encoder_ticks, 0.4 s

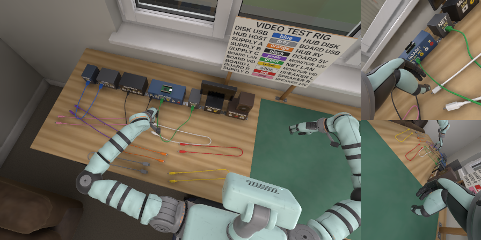R joints 83 72 -47 81 147 -97 -35, 606 -261 852, 6 0 -100, 0 100 0, 24, tips 13 22 104, 20 58 105, 6 57 105. L joints -4 96 25 115 93 -65 52, 519 427 825, 0 0 -100, -100 -2 0, 19, tips 13 -24 105, 20 -55 105, 5 -55 105. Torso joints 90. Base. Camera 165 187 1792, 36 10 -93, 25 -97 -1
2990,2867,1519,2967,3718,950,1652,24,13,22,104,20,58,105,6,57,105,2000,3144,2335,3357,3112,1310,2637,19,13,-24,105,20,-55,105,5,-55,105,90,0,0,2048

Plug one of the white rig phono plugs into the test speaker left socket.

2990,2867,1519,2967,3718,950,1652,24,13,21,104,20,58,105,5,58,105,2005,3156,2305,3386,3081,1335,2665,12,14,-31,103,20,-53,104,5,-53,104,90,0,0,2048
